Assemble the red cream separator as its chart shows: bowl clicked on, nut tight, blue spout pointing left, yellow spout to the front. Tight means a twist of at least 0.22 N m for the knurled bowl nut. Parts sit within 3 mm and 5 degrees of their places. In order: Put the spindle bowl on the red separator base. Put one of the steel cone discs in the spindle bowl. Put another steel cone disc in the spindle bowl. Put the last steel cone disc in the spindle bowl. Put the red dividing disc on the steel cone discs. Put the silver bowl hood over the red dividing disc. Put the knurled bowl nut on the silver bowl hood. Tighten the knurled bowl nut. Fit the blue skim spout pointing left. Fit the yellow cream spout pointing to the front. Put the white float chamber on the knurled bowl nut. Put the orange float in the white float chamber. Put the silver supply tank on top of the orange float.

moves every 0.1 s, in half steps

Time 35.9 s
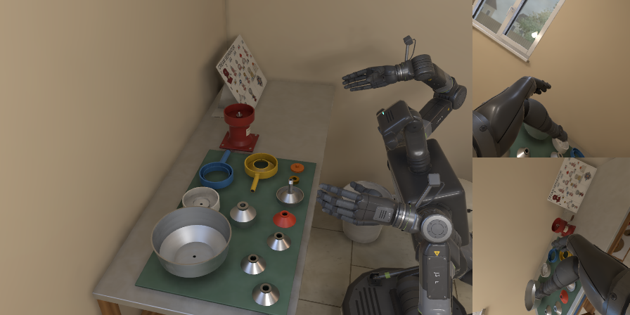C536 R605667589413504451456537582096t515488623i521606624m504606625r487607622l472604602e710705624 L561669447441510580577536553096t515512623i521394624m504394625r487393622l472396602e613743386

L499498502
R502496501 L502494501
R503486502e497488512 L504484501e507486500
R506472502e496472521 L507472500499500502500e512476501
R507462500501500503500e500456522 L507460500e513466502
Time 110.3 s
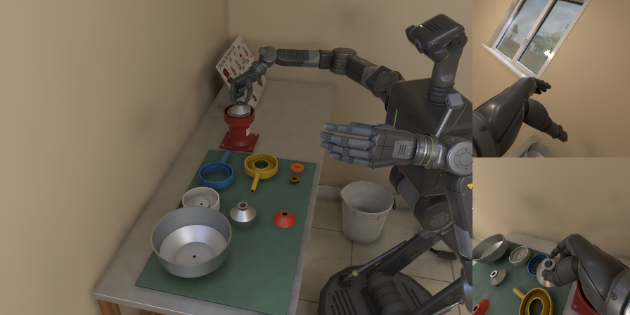C536 R504701620494564423400501508016t515526625i515568626m507544567r490542560l479540554e609678654 L553616431425510565564537568096t515512623i521394624m504394625r487393622l472396602e628691388

R496504610e486502496
R498508602501502498500
R497512592
R500518577
R501520560
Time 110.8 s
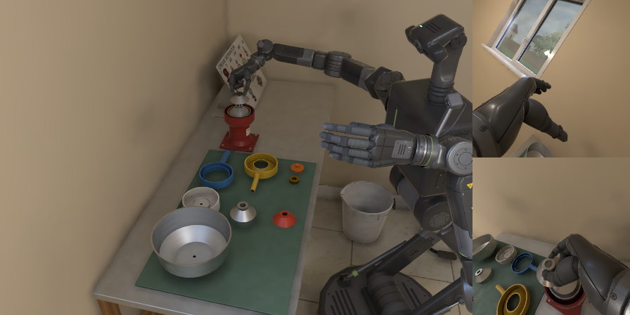C536 R504704645494564424400501509016t515526625i515568626m507544567r490542560l479540554e603681652 L553616431425510565564537568096t515512623i521394624m504394625r487393622l472396602e628691388

R501522542
R501522524
R501514510
Rt500505499l500500501
hold
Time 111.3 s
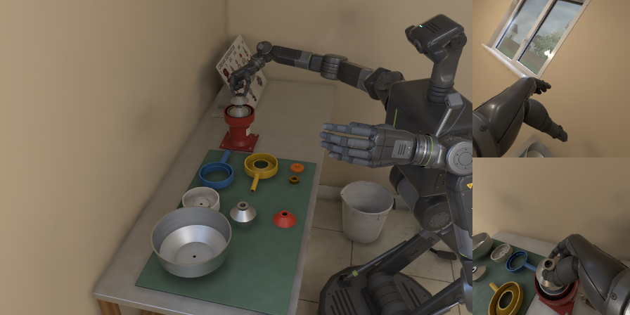C536 R504708650494564424400501509016t515526625i515568626m507544567r490542560l479540555e600683650 L553616431425510565564537568096t515512623i521394624m504394625r487393622l472396602e628691388

hold
hold
hold
hold
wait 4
R499500497
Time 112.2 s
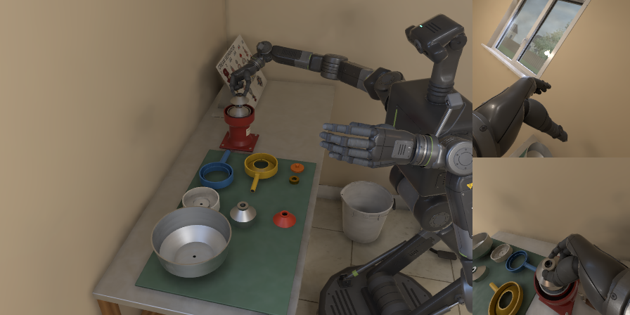C536 R504708650494564424400501509016t515526625i515568626m507544567r490542560l478540555e600683650 L553616431425510565564537568096t515512623i521394624m504394625r487393622l472396602e628691388

R499500494
hold
R501498496
hold
hold
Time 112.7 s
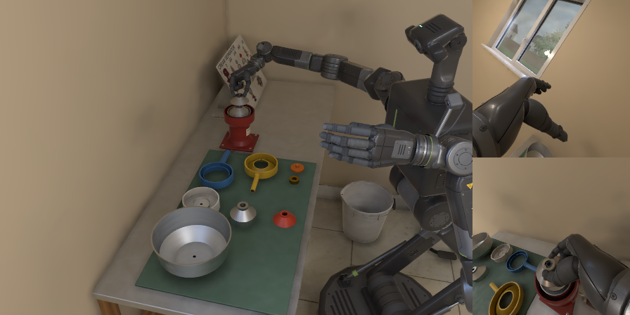C536 R504708649494564424400501509016t515526625i515568626m507544567r490542560l478540555e600683650 L553616431425510565564537568096t515512623i521394624m504394625r487393622l472396602e628691388

hold
R499500497
R497504498
R495508497
R495508497
R498506496
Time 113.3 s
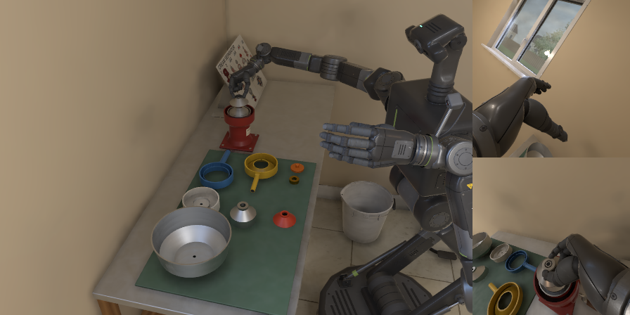C536 R503710649494564424400501509016t515526625i515568626m507544567r490542560l478540555e599683649 L553616431425510565564537568096t515512623i521394624m504394625r487393622l472396602e628691388

hold
hold
hold
R499512497
R499526497
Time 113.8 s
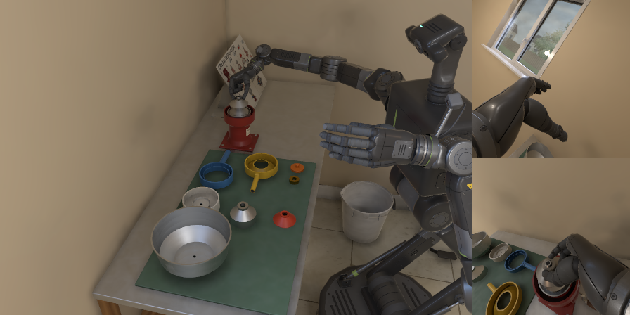C536 R503712648494565424400501509016t515526625i515568626m507544567r490542560l478540555e599684649 L553616431425510565564537568096t515512623i521394624m504394625r487393622l472396602e628691388

R501534498
R500530500
R500524500
R501514498
R501506498
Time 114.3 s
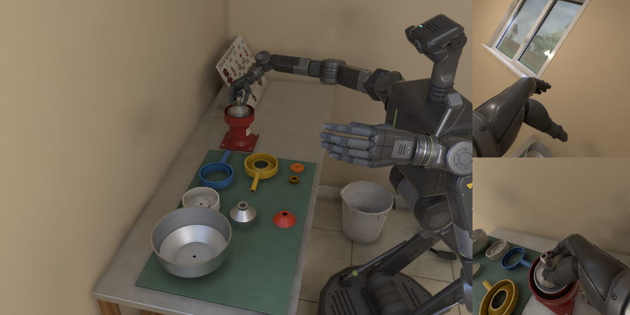C536 R503719649494564424400501509016t515526625i515568626m507544567r490542560l478540555e598687649 L553616431425510565564537568096t515512623i521394624m504394625r487393622l472396602e628691388

hold
R499500497
hold
Rt500506499i501493498
Rt500503499i500496499
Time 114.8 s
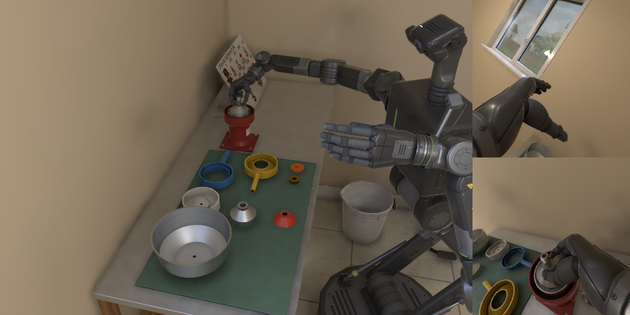C536 R503719649494564424400501509016t515525625i515568626m507544567r490542560l478540555e598687649 L553616431425510565564537568096t515512623i521394624m504394625r487393622l472396602e628691388

Rt500501500i500501500
Rt500499500
Rt500498500i500502500
Rt500498500i500502500
Rt500497500i500503500
Rt500494500i500508500m500500502r500500502l500500502
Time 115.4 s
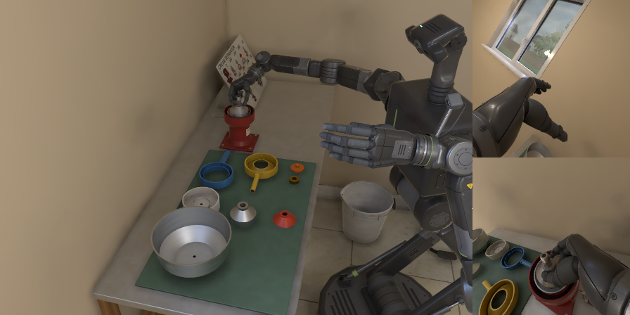C536 R503719649494564424400501509020t515523625i515571626m507544568r490542560l478540555e598687649 L553616431425510565564537568096t515512623i521394624m504394625r487393622l472396602e628691388

Ri500506500m500500504r500498503l500499503
Rt500497500i500503500m500500505r500498503
Rm500500504r500499503l501499503
hold
Rm500500502r500500502
hold
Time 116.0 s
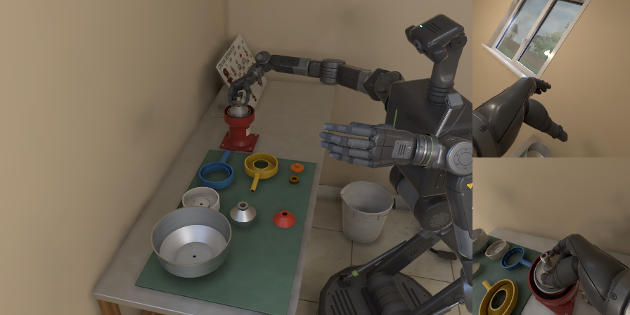C536 R503719648494564424400501509027t515518625i515576626m507544574r490540565l479539559e598687649 L553616431425510565564537568096t515512623i521394624m504394625r487393622l472396602e628691388

Rr500500501
hold
R500496500
R502482504
R503462509
R507438514
R512422515
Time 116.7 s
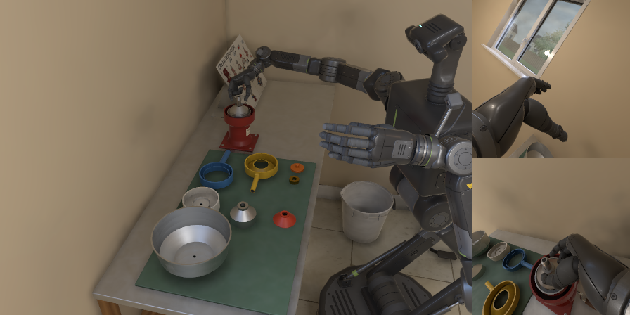C536 R503712650494564424400501509027t515518625i515576626m507544574r490540566l479539559e598684649 L553616431425510565564537568096t515512623i521394624m504394625r487393622l472396602e628691388

R523406505502496501500
R532400488502492501500
R541418456502488501500e547468524
R545444424500484500500e560468525
R546476401500480500500
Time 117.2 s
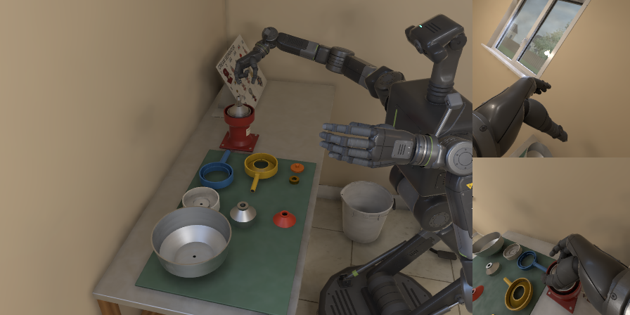C536 R512692644499565424400501501027t515518625i515576626m507544574r490540566l479539559e607676654 L553616431425510565564537568096t515512623i521394624m504394625r487393622l472396602e628691388

R540500392500480500500
R534520388501480498500
R526528388503478499500
R522534390502478501500
R520538391502478501500
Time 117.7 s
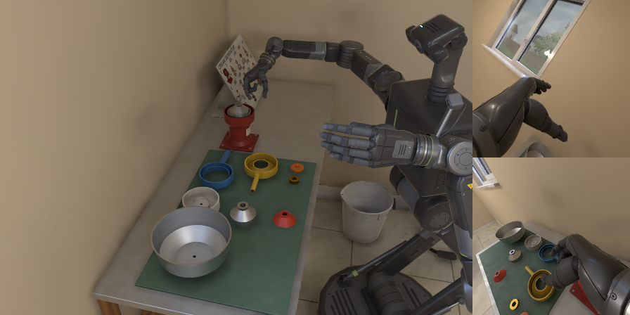C536 R521696616513567427402501483027t515518625i515576626m507544574r490540566l479539559e615673656 L554616431425510565564537568096t515512623i521394624m504394625r487393622l472396602e628691388

R519542392502478501500
R517544391502478501500
R515544395502478501500
R515546395502478501500
R512548395502478501500
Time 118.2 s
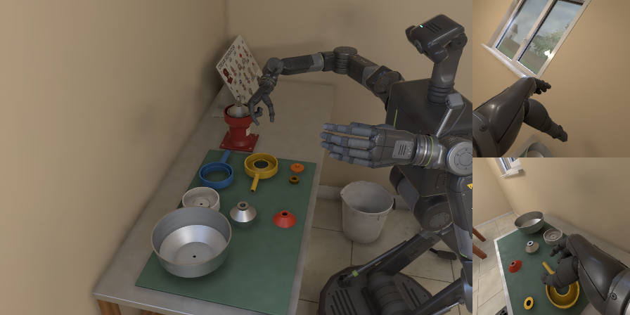C536 R526708588527568432407500463027t515518625i515576626m507544574r490540566l479539559e609679654 L553616431425510565564537568096t515512623i521394624m504394625r487393622l472396602e628691388

R511550397502478501500e456536480
R511552397502480501500
R508552397501482503500
R509556396502484501500
R510556398502484501500
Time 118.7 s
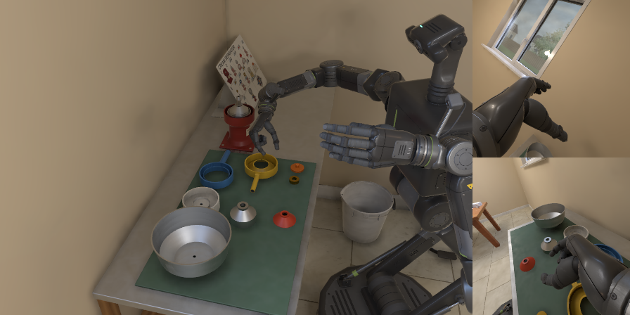C536 R529722562538569439415500447027t515518625i515576626m507544574r490540566l479539559e596690647 L553616431425510565564537568096t515512623i521394624m504394625r487393622l472396602e628691388

R509556400502488501500
R508560402
R508562405499498502500e459538456
R509564410
R509562425
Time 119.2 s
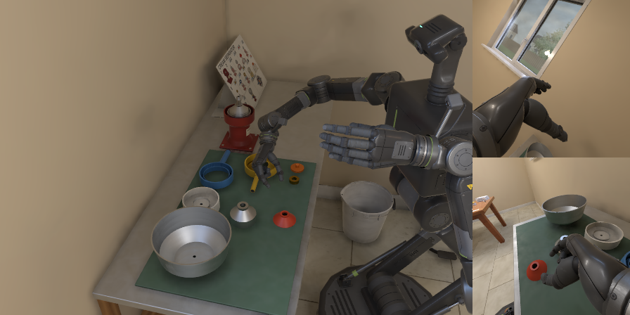C536 R531738536542570441419500442027t515518625i515576626m507544574r490540566l479539559e585701635 L553616431425510565564536568096t515512623i521394624m504394625r487393622l472396602e628691388

R511558443
R513548463
R513536477
R507518490
hold
